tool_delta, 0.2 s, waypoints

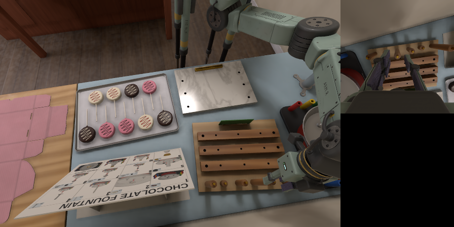R 282 517 11, -3 98 -20, -99 -1 11, 36. Base. Camera 694, -3 92 40, 100 4 0

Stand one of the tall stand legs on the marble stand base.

R500500500500501500500 B500500500
